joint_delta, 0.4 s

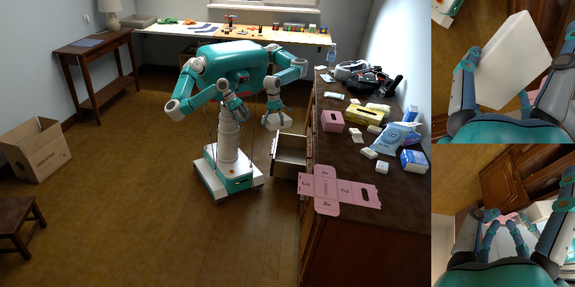R joints 47 47 -28 130 56 -90 9, 462 -157 151, 49 36 -79, 35 75 56, 17, tips 0 -15 123, 96 0 108, 0 16 123, -17 0 123. L joints 97 17 -73 69 81 -98 -19, 521 10 138, 13 17 -98, -4 99 17, 126, tips 0 98 105, 55 0 129, 0 -79 120, -49 0 129. Torso joints 317. Base. Camera 1585 -854 924, -74 35 -58, 43 90 0

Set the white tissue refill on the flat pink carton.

R499501501499501501499499t500501500i502500498m500499500r500500500 L501497500495500500498500t500500500i492500501m500500500r507500501 B557502434
